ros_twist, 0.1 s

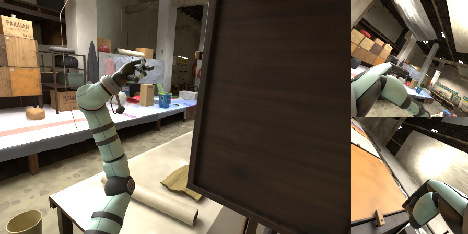R 354 -392 1856, -40 -88 26, 68 -10 73, 0, tips 17 37 67, 15 39 104, 5 37 62. L 409 269 1719, 62 -79 -4, -75 -57 -34, 81, tips 13 10 103, 18 -89 104, 3 -89 105. Camera -214 -361 1857, 95 -20 -25, -18 -98 9

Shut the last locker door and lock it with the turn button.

finished: true
